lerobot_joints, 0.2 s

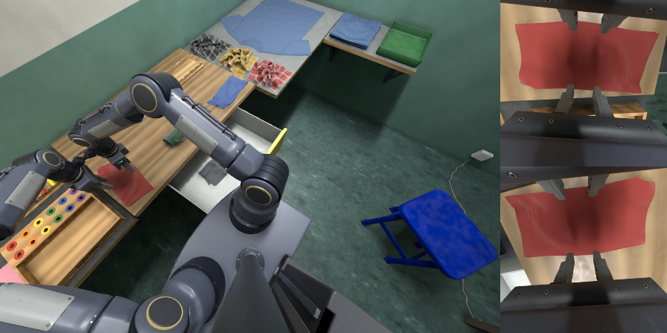R joints -11 69 16 60 -34 61 -48, 598 6 872, 1 9 -100, 99 -11 0, 32. L joints 8 66 32 63 -49 67 -64, 608 108 873, -1 -9 -100, -99 11 0, 32. Torso joints 543. Base. Head -55 66. Camera 9 -48 1533, 23 -33 -91, -82 -57 0
{"right_j1.pos": -10.9, "right_j2.pos": 68.7, "right_j3.pos": 15.6, "right_j4.pos": 59.8, "right_j5.pos": -33.8, "right_j6.pos": 60.9, "right_j7.pos": -47.6, "right_grip.pos": 29, "left_j1.pos": 8.3, "left_j2.pos": 66.0, "left_j3.pos": 32.2, "left_j4.pos": 63.5, "left_j5.pos": -48.9, "left_j6.pos": 67.0, "left_j7.pos": -64.4, "left_grip.pos": 29, "t1.pos": 542.7, "forward.pos": 0.0, "left.pos": 0.0, "turn_left.pos": 0.0, "pan.pos": -55.0, "tilt.pos": 66.0}

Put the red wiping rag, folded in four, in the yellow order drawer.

{"right_j1.pos": -10.7, "right_j2.pos": 69.8, "right_j3.pos": 15.4, "right_j4.pos": 59.7, "right_j5.pos": -34.1, "right_j6.pos": 59.8, "right_j7.pos": -47.5, "right_grip.pos": 29, "left_j1.pos": 9.0, "left_j2.pos": 67.4, "left_j3.pos": 33.0, "left_j4.pos": 63.3, "left_j5.pos": -50.5, "left_j6.pos": 66.6, "left_j7.pos": -63.9, "left_grip.pos": 29, "t1.pos": 543.5, "forward.pos": 0.0, "left.pos": 0.0, "turn_left.pos": 0.0, "pan.pos": -54.8, "tilt.pos": 66.0}
